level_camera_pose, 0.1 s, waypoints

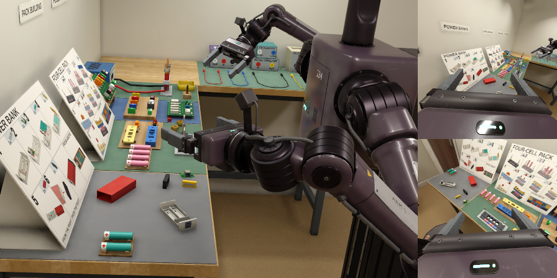R 59 369 1597, -63 55 -55, -70 -11 70, 110. L -2 305 829, -59 7 80, 80 -1 60, 110. Base. Camera 639, 3 36 93, 100 -7 0
R515592649437555445430489570110 L499576457441507580580499560110 B500500500

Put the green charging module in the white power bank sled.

R505605634455566440417495556110
